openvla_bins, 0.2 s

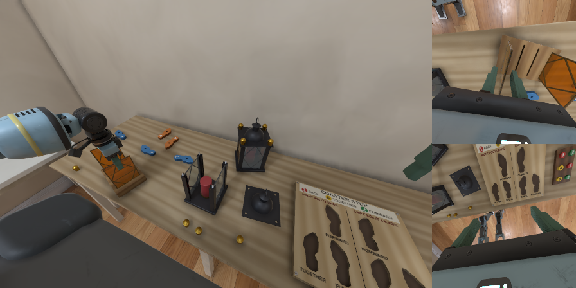R 381 60 219, 0 76 65, 92 25 -30, 110. L -403 83 597, 0 77 64, -75 -43 51, 28. Base. Head 23 40. Camera 593, 0 -76 -65

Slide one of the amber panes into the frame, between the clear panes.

128 128 128 128 128 128 255 128 128 128 128 128 128 4 128 128 128 128 128
